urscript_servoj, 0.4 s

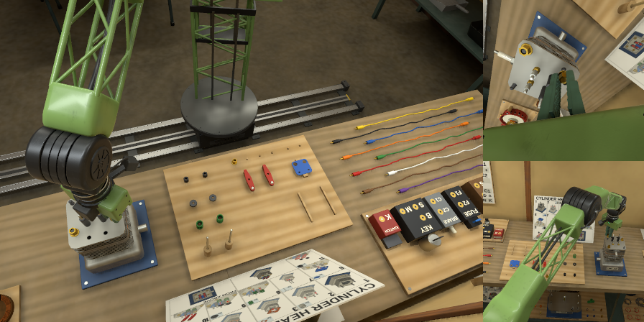R joints 14 63 58 0 59 -168, 1082 -251 212, 0 0 -100, 44 90 0, 12. Torso joints 853. Base. Camera 1339 -40 864, -53 9 -85, 4 100 9
servoj([0.2406, 1.0922, 1.0174, -0.0001, 1.0317, -2.9278])
rq_move(225)
set_torso([0.853])
set_base([0.000, 0.000, 0.0000])

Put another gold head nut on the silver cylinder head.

servoj([0.2406, 1.1063, 1.0192, 0.0000, 1.0160, -2.9276])
rq_move(254)
set_base([0.000, 0.000, 0.0001])
